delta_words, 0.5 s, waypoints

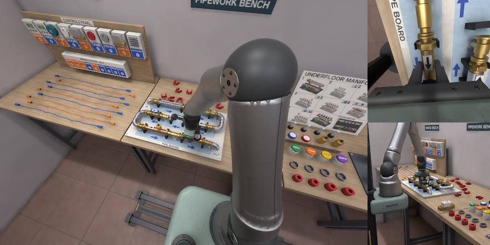R 36 649 373, 0 100 0, 28 0 96, 25. Base. Camera 708, 0 81 59, 100 0 0

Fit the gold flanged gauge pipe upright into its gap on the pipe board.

R down 4 away 1 tipaway 0 close 10 B500499500
